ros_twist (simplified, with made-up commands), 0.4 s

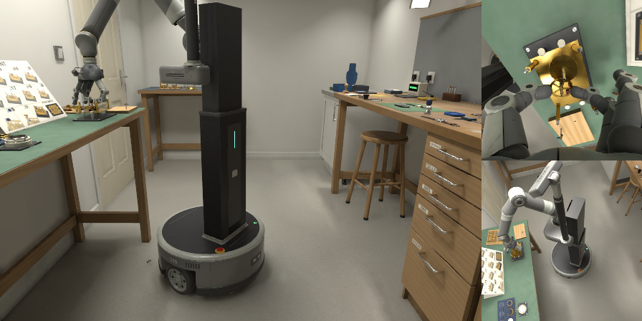R 410 343 956, 1 1 -100, 99 16 1, 30, tips 0 -28 158, 30 101 173, 0 25 161, -30 100 174. Base. Camera -1003 1205 1130, 53 -79 -30, -83 -55 0

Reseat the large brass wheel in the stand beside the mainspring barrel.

twist: {linear: {x: 0.000, y: 0.005, z: -0.016}, angular: {x: 0.00, y: 0.00, z: 0.00}}
gripper: {position: 0.015}
thumb: {thumb_x: 0.000, thumb_y: 0.000, thumb_z: 0.000}
index: {index_x: 0.000, index_y: 0.000, index_z: 0.000}
middle: {middle_x: 0.000, middle_y: 0.000, middle_z: 0.000}
ring: {ring_x: 0.000, ring_y: 0.000, ring_z: 0.000}
cmd_vel: {linear: {x: 0.000, y: 0.000}, angular: {z: 0.000}}
